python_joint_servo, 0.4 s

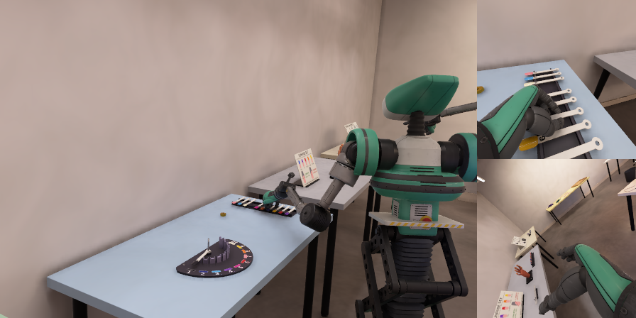R joints 10 137 33 141 -112 66 5, 478 -175 474, 85 40 -34, 38 -92 -12, 96, tips 15 -12 123, 21 106 124, 4 106 125, -13 107 122, -28 104 102. L joints -1 26 19 102 12 -50 68, 520 479 23, 53 -23 -82, -45 -89 -5, 1, tips 15 -35 124, 16 -58 126, 6 -44 72, -10 -41 64, -22 -39 58. Torso joints 222. Base. Camera -1498 676 677, 98 0 -20, 0 -100 4
right.servo_j([0.174, 2.386, 0.574, 2.464, -1.958, 1.147, 0.095])
right.gripper.move(0.096)
right.move_thumb(0.015, -0.012, 0.123)
right.move_index(0.021, 0.106, 0.124)
right.move_middle(0.004, 0.106, 0.125)
right.move_ring(-0.013, 0.107, 0.122)
right.move_little(-0.028, 0.104, 0.102)
left.servo_j([-0.011, 0.459, 0.326, 1.777, 0.213, -0.879, 1.183])
left.gripper.move(0.001)
left.move_thumb(0.015, -0.035, 0.124)
left.move_index(0.016, -0.058, 0.126)
left.move_middle(0.006, -0.044, 0.072)
left.move_ring(-0.010, -0.041, 0.064)
left.move_little(-0.022, -0.039, 0.058)
torso.move(0.222)
base.move(0.000, 0.000, 0.000)

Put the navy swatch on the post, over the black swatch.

right.servo_j([0.175, 2.386, 0.575, 2.464, -1.957, 1.147, 0.094])
left.servo_j([-0.021, 0.465, 0.333, 1.788, 0.221, -0.883, 1.183])
left.gripper.move(0.000)
left.move_thumb(0.015, -0.039, 0.123)
left.move_index(0.016, -0.054, 0.124)
left.move_middle(0.006, -0.044, 0.071)
left.move_ring(-0.010, -0.041, 0.063)
left.move_little(-0.021, -0.039, 0.056)
